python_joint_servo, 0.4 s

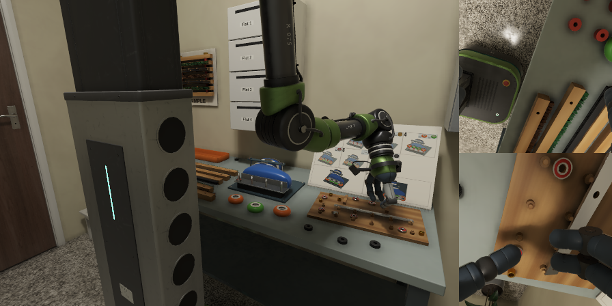R joints 25 -1 92 -33 -108 -56, 383 -428 79, 11 -6 -99, 88 46 7, 23, tips 0 -21 129, 12 20 131, -12 20 131. L joints 75 -16 120 35 -84 121, 219 502 166, 0 0 -100, 97 24 0, 126, tips 0 75 145, 12 -74 147, -12 -74 147. Torso joints 710. Base. Camera -413 -450 426, 79 55 -26, 57 -82 -3
right.servo_j([0.444, -0.013, 1.603, -0.572, -1.877, -0.983])
right.gripper.move(0.023)
right.move_thumb(0.000, -0.021, 0.129)
right.move_index(0.012, 0.020, 0.131)
right.move_middle(-0.012, 0.020, 0.131)
left.servo_j([1.314, -0.281, 2.101, 0.606, -1.462, 2.112])
left.gripper.move(0.126)
left.move_thumb(0.000, 0.075, 0.145)
left.move_index(0.012, -0.074, 0.147)
left.move_middle(-0.012, -0.074, 0.147)
torso.move(0.710)
base.move(0.000, 0.000, 0.000)

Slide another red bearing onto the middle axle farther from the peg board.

right.servo_j([0.596, 0.178, 1.285, -0.571, -1.864, -1.005])
right.gripper.move(0.024)
right.move_thumb(0.000, -0.022, 0.130)
left.servo_j([1.316, -0.281, 2.100, 0.607, -1.462, 2.109])
